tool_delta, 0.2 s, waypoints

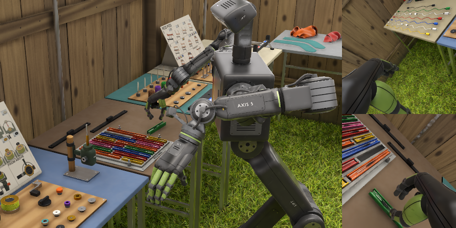R -54 888 2087, 0 100 0, -96 0 27, 28, tips 15 26 124, 23 68 125, 6 68 125, -10 41 66, -22 39 59. L 3 694 1145, -1 100 0, 73 0 68, 96, tips 15 12 123, 21 -106 124, 4 -106 125, -13 -107 122, -28 -104 102. Base. Camera 1753, 1 39 92, 100 -1 0

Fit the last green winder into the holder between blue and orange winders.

R495496510501500518501t500500500i500500500m500500500r500500500l500500500 L500500500500500500500 B500500500
